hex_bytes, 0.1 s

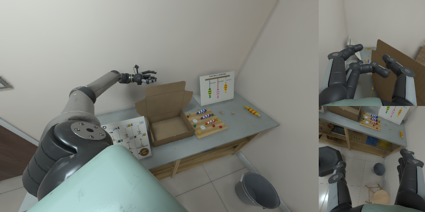R 588 348 -111, -11 65 75, 83 -35 43, 126, tips 0 -75 145, 23 74 147, 0 74 147, -23 74 147. L -38 389 701, 100 -3 -1, -1 0 -100, 0, tips 0 35 145, 23 -29 146, 0 22 97, -23 -29 146. Base. Head 41 44. Camera 778, 0 69 72, 100 0 0

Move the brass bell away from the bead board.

8008008008008008000008008008008008008008008008008008008006C77EA77F86A7F3805FFC800800800800800800800800800800800800800800800800800
